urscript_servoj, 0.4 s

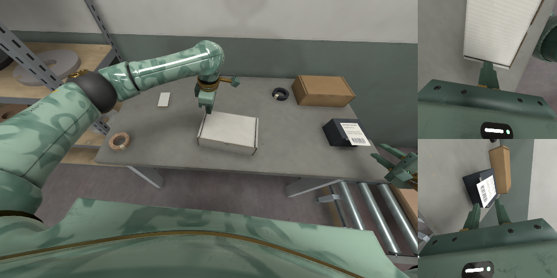R joints -23 43 35 92 108 -40 -133, 417 -589 122, 90 6 -43, 43 2 90, 33. L joints 80 15 -80 82 109 -113 7, 514 46 163, 4 0 -100, -100 9 -4, 0. Torso joints 344. Base. Head 6 59. Camera 131 7 584, 51 5 -86, 10 -99 0
servoj([-0.4099, 0.7567, 0.6061, 1.6053, 1.8763, -0.6908, -2.3180]) # right
rq_move(179) # right
servoj([1.4018, 0.2640, -1.3896, 1.4324, 1.9020, -1.9769, 0.1227]) # left
rq_move(255) # left
set_torso([0.344])
set_base([0.000, 0.000, 0.0000])
set_head([0.1013, 1.0300])

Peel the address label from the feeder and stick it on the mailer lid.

servoj([-0.2461, 0.6152, 0.6101, 1.4716, 2.0149, -0.7619, -2.6063]) # right
servoj([1.4014, 0.2619, -1.3893, 1.4280, 1.9013, -1.9765, 0.1203]) # left
set_base([0.000, 0.000, 0.0001])
set_head([0.1040, 1.0282])
